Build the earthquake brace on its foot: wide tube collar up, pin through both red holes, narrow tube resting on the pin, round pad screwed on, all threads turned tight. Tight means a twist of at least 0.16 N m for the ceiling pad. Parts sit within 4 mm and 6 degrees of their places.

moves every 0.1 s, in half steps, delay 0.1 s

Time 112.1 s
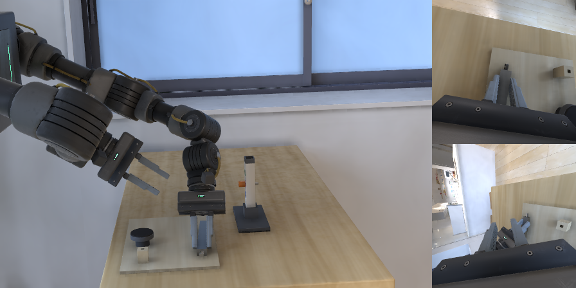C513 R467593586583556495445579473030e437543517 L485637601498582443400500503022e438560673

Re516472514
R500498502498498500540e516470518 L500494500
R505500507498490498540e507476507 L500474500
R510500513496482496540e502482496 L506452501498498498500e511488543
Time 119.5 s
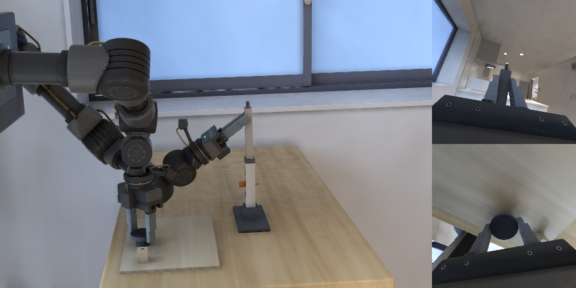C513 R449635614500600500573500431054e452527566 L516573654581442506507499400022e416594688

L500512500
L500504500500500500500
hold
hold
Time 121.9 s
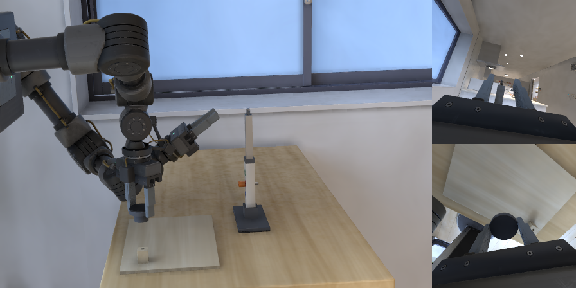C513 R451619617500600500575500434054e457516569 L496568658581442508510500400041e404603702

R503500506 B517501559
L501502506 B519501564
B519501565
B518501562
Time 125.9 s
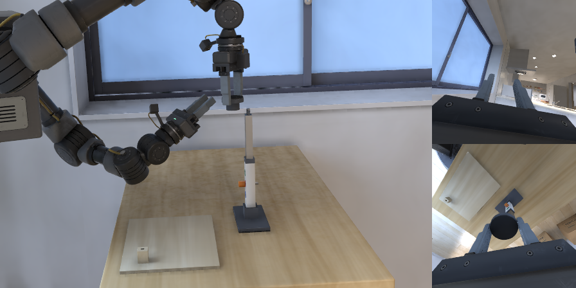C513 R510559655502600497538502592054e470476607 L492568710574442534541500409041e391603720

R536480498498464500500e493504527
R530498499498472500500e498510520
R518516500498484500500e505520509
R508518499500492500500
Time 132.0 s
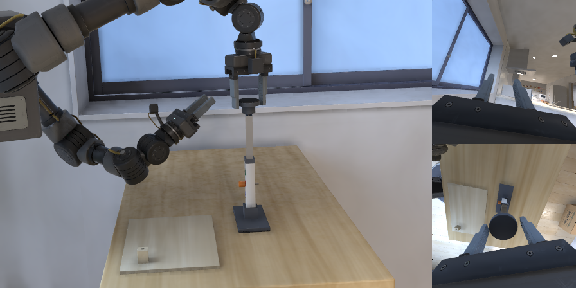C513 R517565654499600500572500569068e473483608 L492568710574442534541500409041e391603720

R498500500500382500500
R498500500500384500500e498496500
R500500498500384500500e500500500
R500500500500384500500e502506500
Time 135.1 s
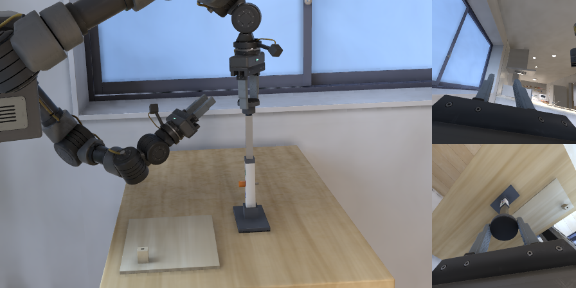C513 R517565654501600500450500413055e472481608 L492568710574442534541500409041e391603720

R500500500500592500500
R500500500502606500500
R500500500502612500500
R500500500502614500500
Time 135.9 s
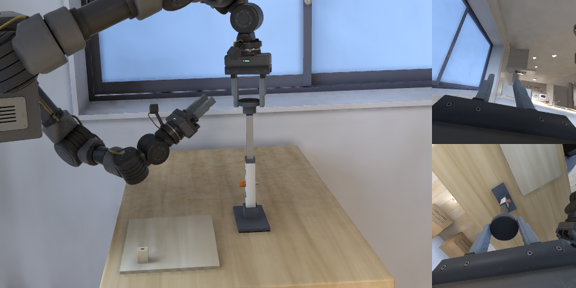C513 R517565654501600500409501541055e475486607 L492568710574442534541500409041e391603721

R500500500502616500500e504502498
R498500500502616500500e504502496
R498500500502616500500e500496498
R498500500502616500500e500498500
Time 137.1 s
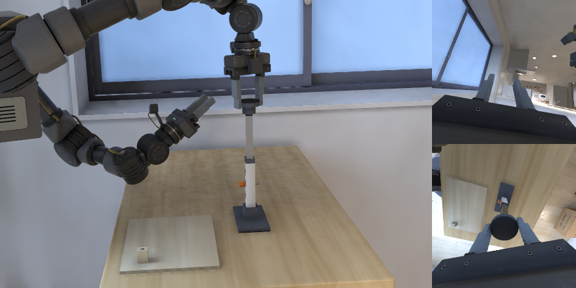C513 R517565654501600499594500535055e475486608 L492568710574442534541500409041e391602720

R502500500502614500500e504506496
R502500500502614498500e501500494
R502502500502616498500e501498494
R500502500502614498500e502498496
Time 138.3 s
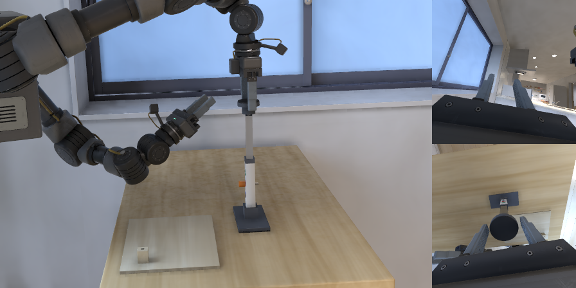C513 R517565654501600500516500401068e476488607 L492568710574442534541500409041e391603720

R498498502500468500500
R500498502498438500500
R500498500498410500500e486476504
R500498500500394500500
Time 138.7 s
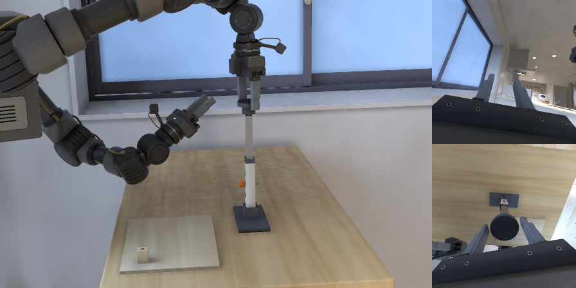C513 R517565654501600500550499413068e475486608 L492568710574442534541500409041e391603720

R498500498500386500500
R498500498500384500500e496490498
R500500500498384498500
R500500500498384500500e500502500
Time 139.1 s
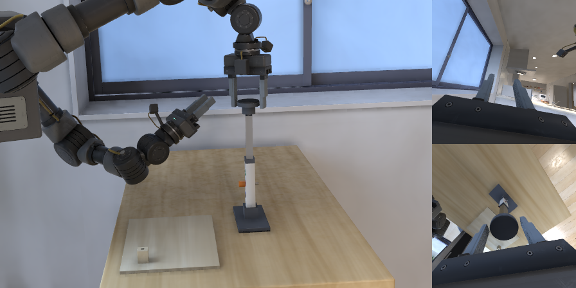C513 R517565654501600500597499474068e473483608 L492568710574442534541500409041e391603720

R500500500498384500500e502504500
R500500500500384500500e506506495
R500500500500382500500e500500498
R500500500500384500500e500498500
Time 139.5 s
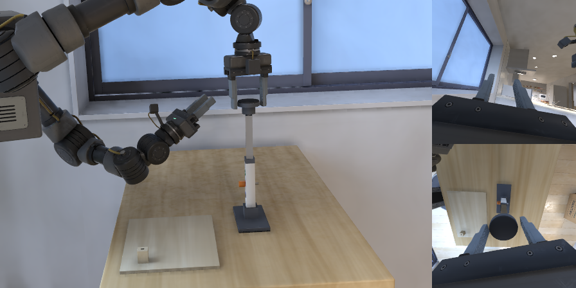C513 R517565654501600500580499560068e474483607 L492568710574442534541500409041e391603720

R500498500498384500500e498500500
R500498500498384498500e500500500
R498500500500382500500
R500500500500384500500e500498498
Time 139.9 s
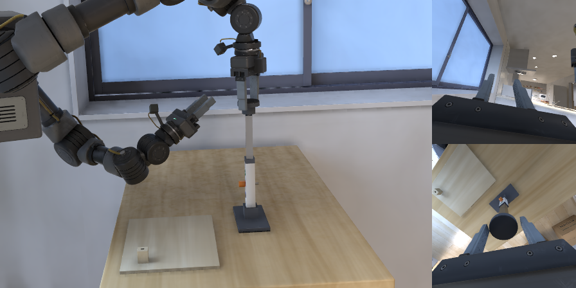C513 R517565654501600500524500597068e473483607 L492568710574442534541500409041e391603720

R500500500500384500500e502502500
R500500500500384500500e504506500
R500500500498382500500e500502500
R500500500498384498500e500500500
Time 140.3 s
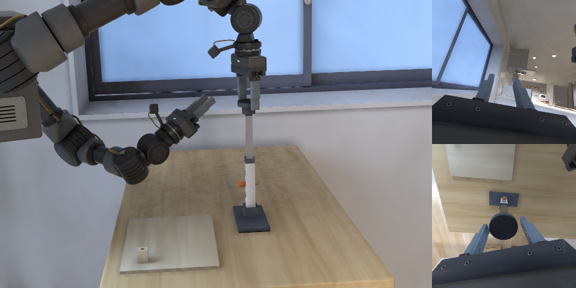C513 R517565654500600500448500585068e474483607 L492568710574442534541500409041e391603720

R500500500500382498500e500498500
R500498500500384500500e500500498
R500498498498384500500e500500500
R500500500498384500500e500502502
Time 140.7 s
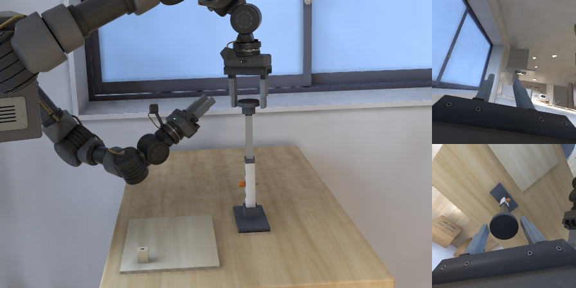C513 R517565654501600500403501522068e474483607 L492568710574442534541500409041e391603720

R498500500498382500500e500500500
R498500500500382500500e500500500
R500498500500384500500e500498500
R500500500500388500500
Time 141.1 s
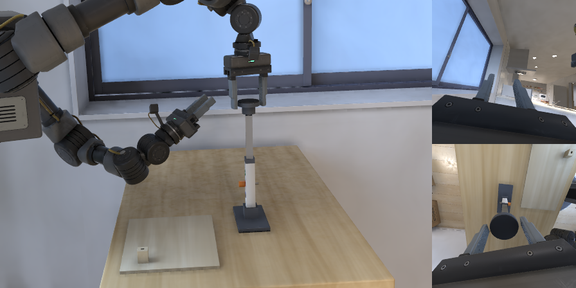C513 R517565654501600500416501445068e474483607 L492568710574442534541500409041e391603720

R500500500498398500500
R498500500498414500500
R500500500500448500500
R500498500500478500500
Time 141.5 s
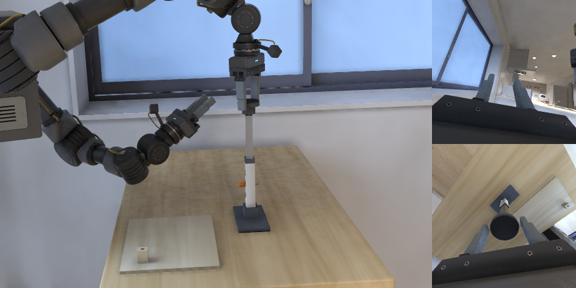C513 R517565654501600500461500408068e472480608 L492568710574442534541500409041e391603720

hold
R500500500500500500485
hold
hold
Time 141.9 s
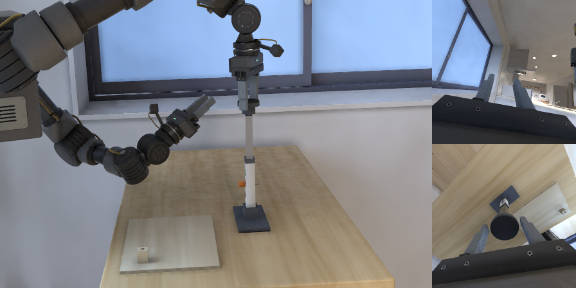C513 R517565654501600500462500407064e472480608 L492568710574442534541500409041e391603720

hold
hold
hold
R500500500500532500497
R500500500500564500500
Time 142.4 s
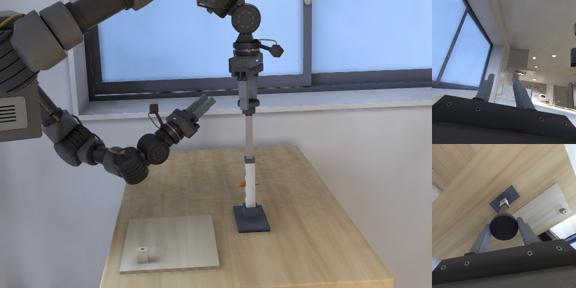C513 R517565654501600500457500410055e472480608 L492568710574442534541500409041e391603720

R500500500500594500500
R500500500502606500500
R500500500502614500500
R500500500502616500500
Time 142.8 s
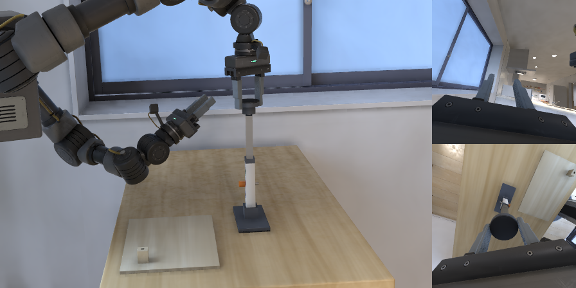C513 R517565654500600500405500467055e474484607 L492568710574442534541500409041e391603720

R500500500500618500500e506516499
R500500500500618500500e502506500
R500500500500616500500e498498500
R500500500502616498500e502498498
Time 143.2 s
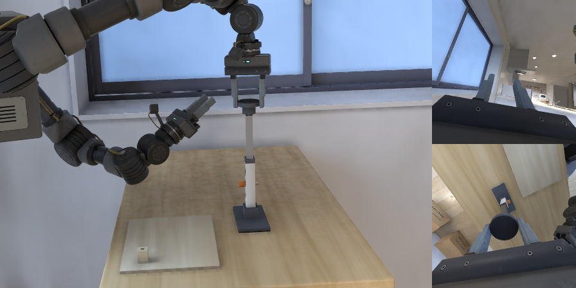C513 R517565654500600500407500536055e475486607 L492568710574442534541500409041e391603720

R500500500500616498500e500500498
R500500500500616500500e500502500
R500500500500616500500e500502500
R500500500500616500500e500502498
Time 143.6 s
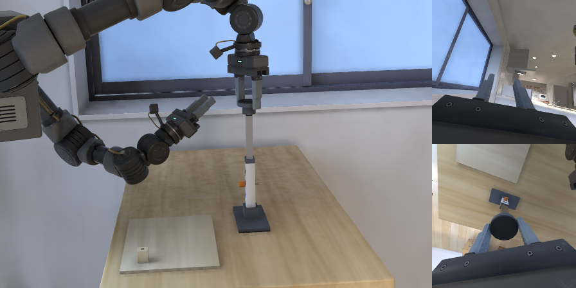C513 R517565654500600500460500592055e475487607 L492568710574442534541500409041e391603720

R500500500502616498500e502500498
R500500500502616498500e500498498
R500500500502616500500e500498500
R500500502502618500500e500500502
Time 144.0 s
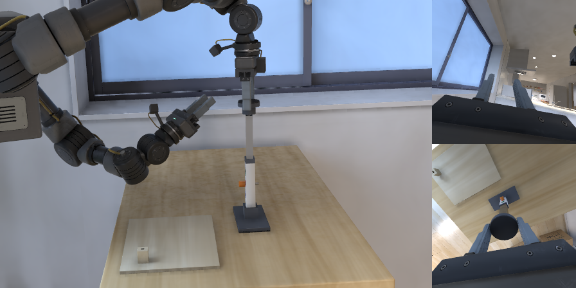C513 R517565654501600500537500593055e475486607 L492568710574442534541500409041e391603721

R500500502502618500500e502502500
R500500502502616500500e500498500
R500500500502616500500e500498498
R500500500502616500500e502500498
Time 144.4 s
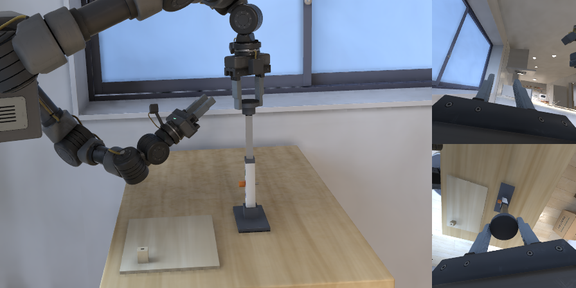C513 R517565654500600500596500528055e475486608 L492568710574442534541500409041e391603720

R500500500502618500500e504502496
R502500500502614500500e502500498
R500500500502616500500e502498498
R500500500500616498500e500500498
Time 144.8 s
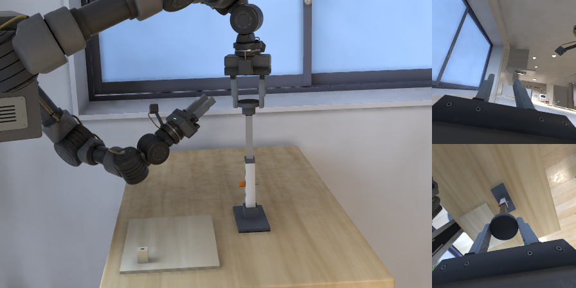C513 R517565654500600500588500452055e475487607 L492568710574442534541500409041e391603720

R500500500500618498500e502502498
R500500500500616500500e500502500
R502500500502602500500
R500500500500584500512e502506498
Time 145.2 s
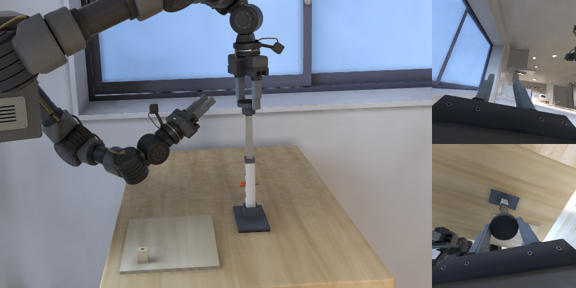C513 R517565654500600500533500405055e476487607 L492568710574442534541500409041e391603720

R500500500500552500500
hold
hold
R500500500500494500500
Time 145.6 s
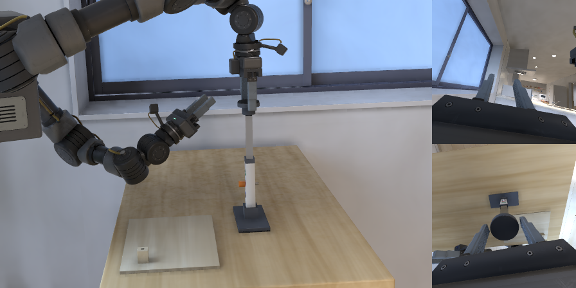C513 R517566654500600500517500401067e476488607 L492568710574442534541500409041e391603720

R500500500500468500500
R500500500500438500500
R500498500500410500500
R500500498500392500500
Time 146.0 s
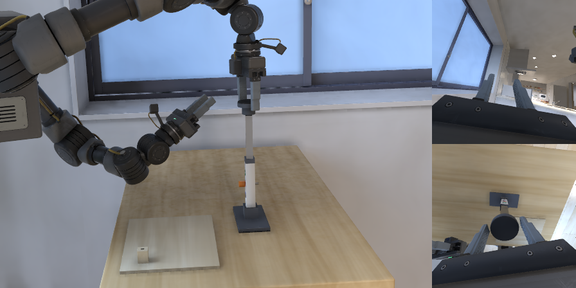C513 R517566654500600500551500414067e475486607 L492568710574442534541500409041e391603720

R498500498500384500500
R500500500500384498500e494486501
R500498500500384498500e498494502
R500500500498384500500
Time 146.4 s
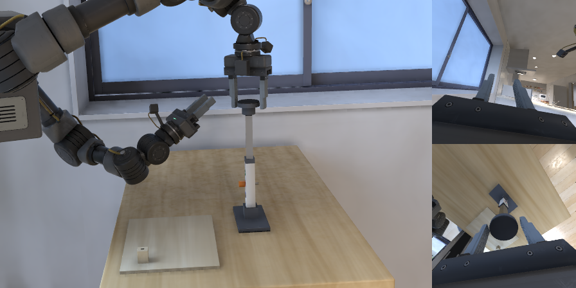C513 R517565654501600500599499485067e474484607 L492568710574442534541500409041e391603720

R500500500498384500500e498500502
R498500500498384500500e500502500
R498498500500382500500
R500500500500384500500e500498500
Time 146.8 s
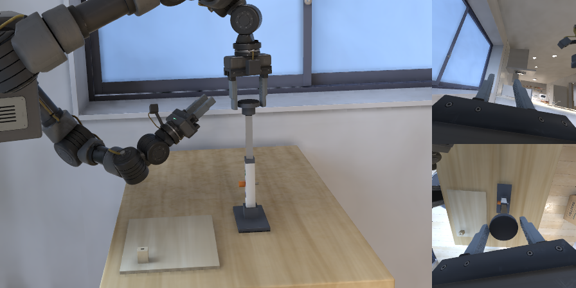C513 R517566654501600500585500552067e473483608 L492568710574442534541500409041e391603720

R500500500500384500500e502502500
R500500500500384500500e504506500
R500498500498382500500e500502500
R500500500498384500500
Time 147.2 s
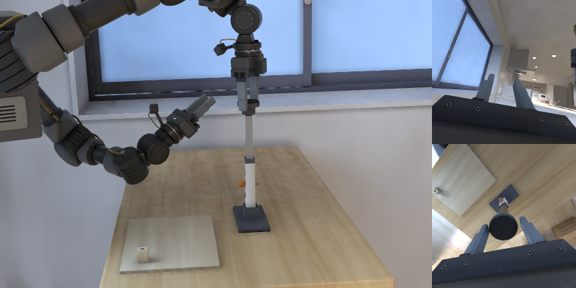C513 R517566654500600500523500597067e474483608 L492568710574442534541500409041e391603720

R500500500500382500500e500498500
R500500500500384500500e502502496
R500500500500384500500e504506496
R500500500500384498500e502502498
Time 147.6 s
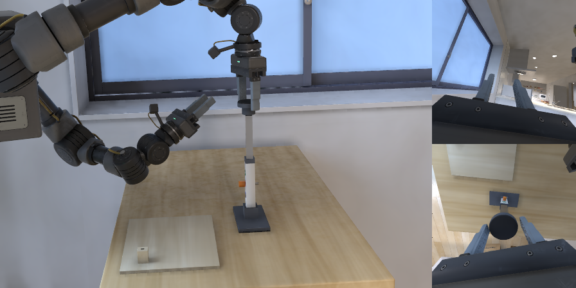C513 R517566654501600500438500578067e474483608 L492568710574442534541500409041e391603720

R500500500500384500500e500500498
R500498500500384500500e500498500
R500498500498384500500e500502500
R500500500498384500500
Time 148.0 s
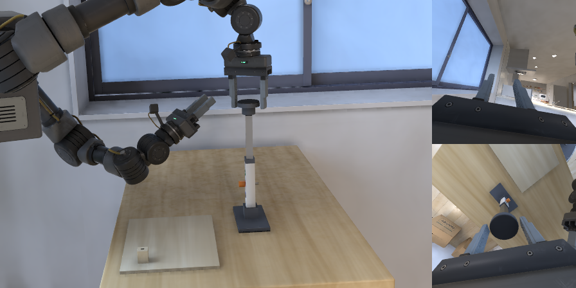C513 R517565654501600500401501510067e474483607 L492568710574442534541500409041e391602720

R500502500500384500500e498498500
R500500500500384500500e500498498
R498498500500384500500e504504496
R498498500498384500500
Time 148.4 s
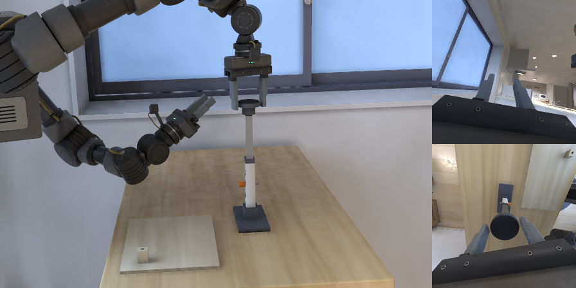C513 R517566654501600500417501444067e474483607 L492568710574442534541500409041e391603720

R500500500498396500500
R500500500500414500500
R500500500500448500500
hold
